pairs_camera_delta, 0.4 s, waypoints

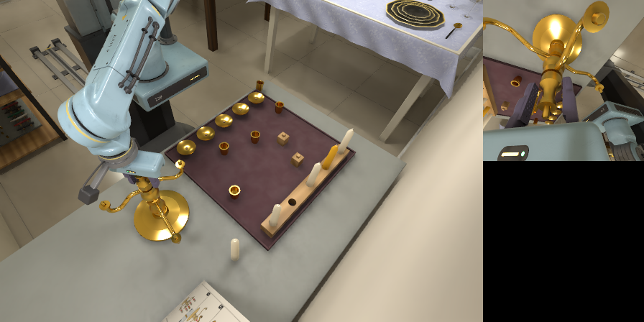R -235 39 574, -2 57 82, -99 -14 8, 41. Camera 684, 2 -58 -82

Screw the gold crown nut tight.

position x=+4 y=+13 z=-10 rotation rx=+1.1 ry=-28.4 rz=-40.7
